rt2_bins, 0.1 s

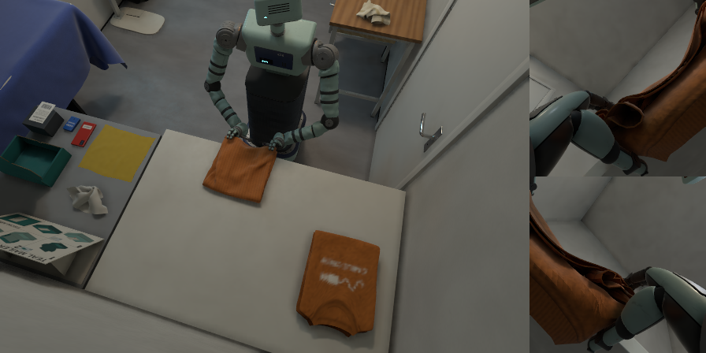R 522 -107 -1, 99 -1 14, -14 0 99, 75, tips 13 -5 105, 18 83 105, 4 83 105. L 524 100 -3, 99 -1 13, 13 0 -99, 75, tips 13 4 105, 17 -83 105, 4 -83 105. Base. Camera 1233 270 1315, -40 -11 -91, -28 96 1

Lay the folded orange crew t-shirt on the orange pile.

0 126 128 129 128 130 128 17 128 128 128 128 128 128 128 128 128 125 128 128 128 132 128 18 128 128 128 128 128 128 128 128 128 128 128 128
